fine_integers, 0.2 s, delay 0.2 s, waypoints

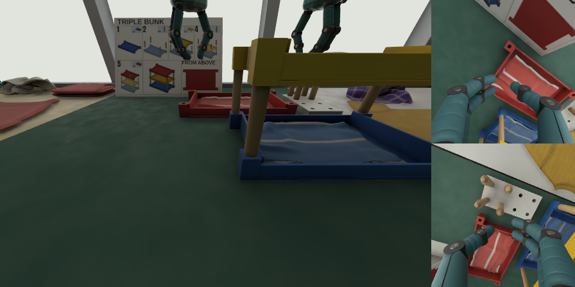R 658 -251 153, 0 0 -100, -92 -39 0, 29, tips 0 -23 146, 12 23 147, -12 22 147. L 653 62 149, 2 0 -100, 53 -85 1, 24, tips 0 21 146, 12 -20 147, -12 -20 147. Base. Head 0 32. Camera 187 0 146, 85 0 -53, 0 -100 0
65834,-25142,15280,-26150,17334,-6,2873,0,-2334,14558,1151,2261,14653,-1152,2237,14662,65346,6220,14852,30105,8684,331,2404,0,2112,14555,1152,-1994,14664,-1151,-2012,14671,0,0,0,11,5577

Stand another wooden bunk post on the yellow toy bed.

66737,-28446,15105,-27883,14448,13,2848,0,-2325,14552,1152,2216,14643,-1151,2284,14657,65480,6763,14852,31110,4164,152,2414,0,2121,14551,1152,-2006,14659,-1151,-2023,14666,1,39,1,8,5575
